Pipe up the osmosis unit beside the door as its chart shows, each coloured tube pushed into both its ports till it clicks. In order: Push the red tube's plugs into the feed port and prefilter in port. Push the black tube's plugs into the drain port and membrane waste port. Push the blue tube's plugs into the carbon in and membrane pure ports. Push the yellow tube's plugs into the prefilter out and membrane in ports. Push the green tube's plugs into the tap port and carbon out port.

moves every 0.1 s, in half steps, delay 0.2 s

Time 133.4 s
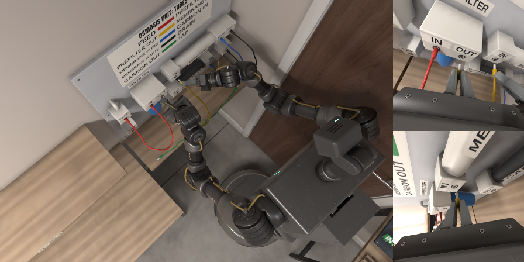C572 R489779397410544509543581539009e598793381 L475778373460571558570483569009e506801296

hold
hold
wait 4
L499500502500502500500
L496498502
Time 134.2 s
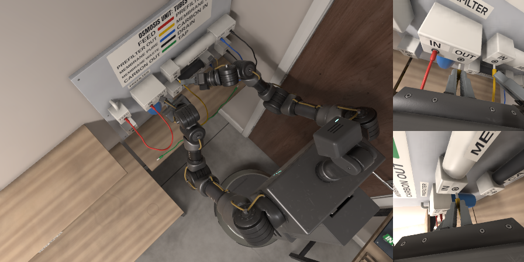C572 R489778397410544509543581539009e597792381 L474778374460571558570484569009e506800297

L494498505
L492498507
L491500508499502502500e510500510
L491500508e513500512
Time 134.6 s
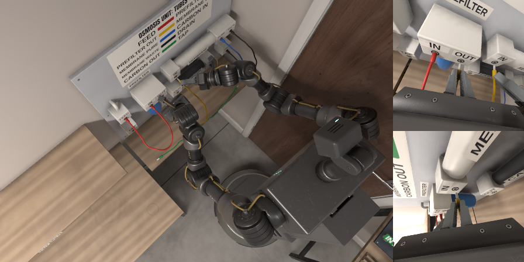C572 R489779397410544509543581539009e597792381 L473778375460571558571483569009e507800298

L493500510e512500511
L493498510e508498509
L494498508e508498509
L494500505e508498506
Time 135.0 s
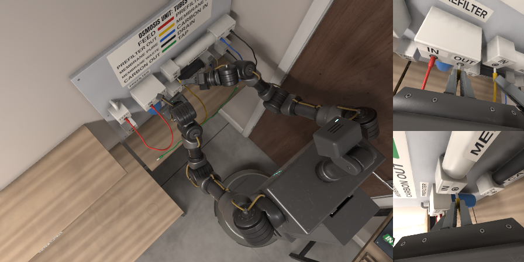C572 R489779398410544509543581539009e597792381 L471778377461571558572484568009e509800300

L494500505503500500500
hold
hold
L494500505
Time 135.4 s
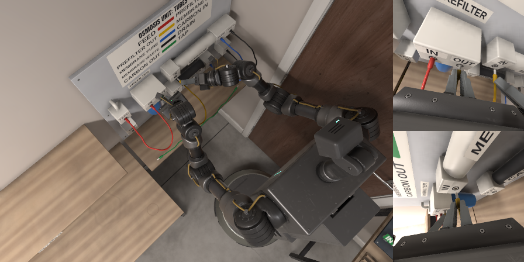C572 R489778397410543509543581539009e597792381 L471778377461571558572484568009e511800301

L487502510
L482502517
L480504517503498502500
L481504516
L480504517504498505500
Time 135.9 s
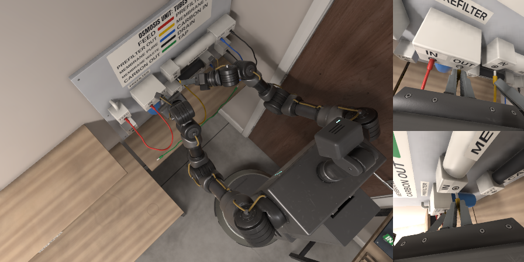C572 R489778397410543509543581539009e597792381 L470778378461572558572484568009e511799302

L476506519
hold
hold
hold
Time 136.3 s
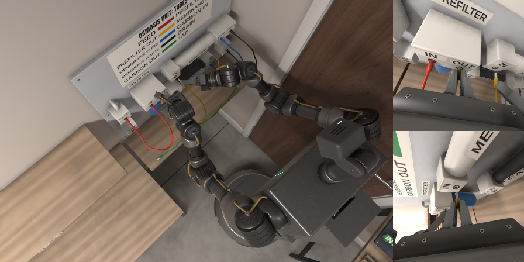C572 R490778396410543509543581540009e597792381 L469778378461571558572484568009e511799302

L476506519
hold
hold
hold
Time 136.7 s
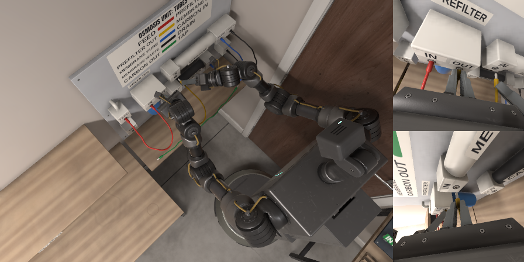C572 R490778396410543509543581540009e597792381 L469778379461571558572484568009e511799302

hold
hold
hold
hold
L477506518
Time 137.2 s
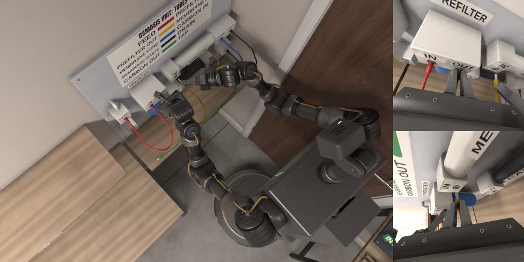C572 R490778397410543509543581540009e597792381 L469778379461571558572484568009e511799303

L474508521
L473508522505498504500
L473508522
L472508524
L471508526
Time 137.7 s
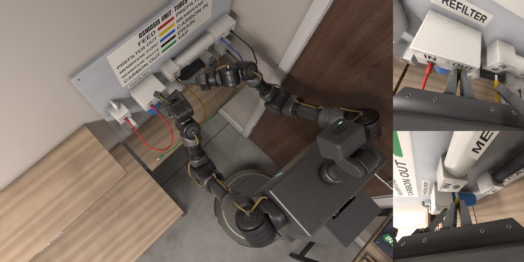C572 R490777396410543509543581540009e597792381 L469778379461571558572484568009e511798303

hold
hold
hold
L469510524
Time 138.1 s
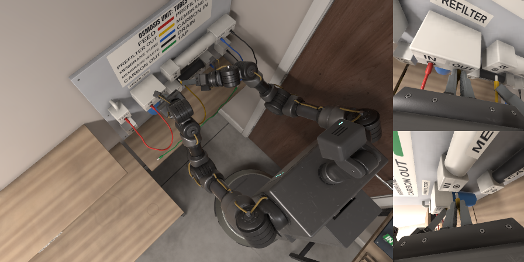C572 R490777396410543509543581540009e597792381 L468778379461571558572484568009e511798303

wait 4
L480508517
R488510513 L486506512503498502500
R486508515497500500500 L492504507e506506499
R489504512 L498504503502500501513e510506503
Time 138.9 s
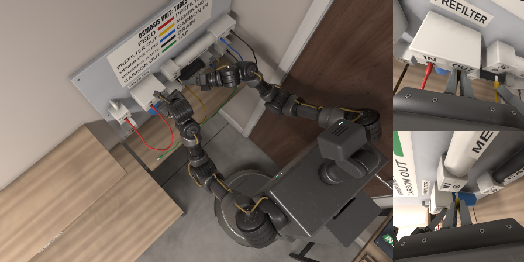C572 R490777396410543509543581540009e597792381 L468778380461571558572484568009e511798303

R493502510 L502504501
R494500508 L503502500500500500500
R492500507
R491500506
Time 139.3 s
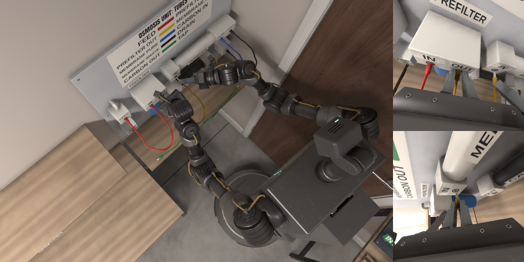C572 R488778399410543508543582539009e597792382 L469778380461571559572484568022e512799303

R492498507
R493498510502500501500e494496498 L503500500
R492500511
R491502508
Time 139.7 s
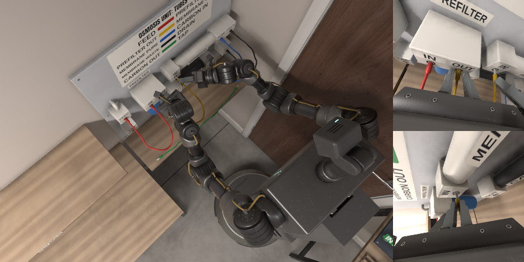C572 R487778400410543508543582539009e596791382 L469778379460571558571484568022e512799303

R495502506500500500500
hold
R495502506
hold
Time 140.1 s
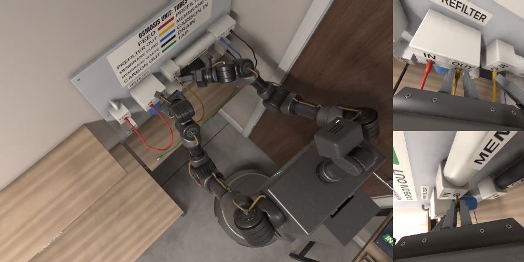C572 R486778401410543508542582540009e596790382 L469778379460571559571484568022e512799303

hold
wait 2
L496502502
hold
hold
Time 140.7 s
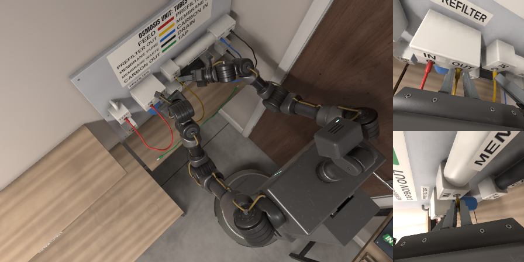C572 R486778401410543507542582540009e596790382 L469778379460571558571484568022e512799303

hold
R494502508500502500500
R490502517500504500500
R485504524
R485504526499506502500
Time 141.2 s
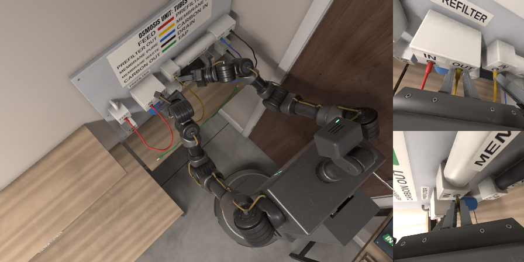C572 R485778401410543508542582540009e596790383 L469778379460571559571484568022e512799303

R483506530500508503500
R483506532
R483506532502508501500
R487506530
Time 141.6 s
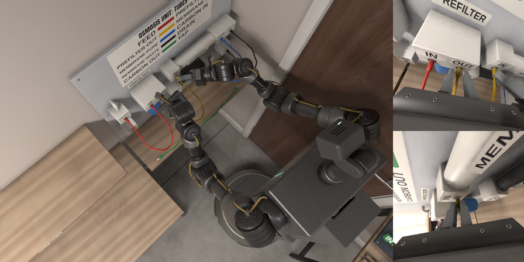C572 R484778402410542508542582539009e595789383 L470777378460570559571484568022e512799303

R486506532
hold
R485506534
R484506535
